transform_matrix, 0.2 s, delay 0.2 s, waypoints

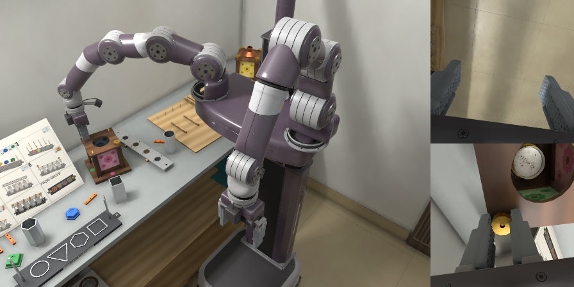R 335 -631 165, -1 1 -100, 25 97 0, 22. L 389 207 332, 0 0 -100, 0 100 0, 94. Base. Camera 858 540 1108, -57 -50 -65, -66 75 -1
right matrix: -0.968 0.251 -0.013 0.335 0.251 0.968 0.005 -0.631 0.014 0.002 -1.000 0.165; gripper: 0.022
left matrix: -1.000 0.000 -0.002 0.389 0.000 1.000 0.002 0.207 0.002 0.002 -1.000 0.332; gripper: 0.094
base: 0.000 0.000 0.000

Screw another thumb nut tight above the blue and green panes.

right matrix: -0.369 0.930 -0.007 0.334 0.930 0.369 0.009 -0.631 0.011 -0.003 -1.000 0.163; gripper: 0.000
left matrix: -1.000 0.000 0.000 0.390 0.000 1.000 0.001 0.206 0.000 0.001 -1.000 0.332
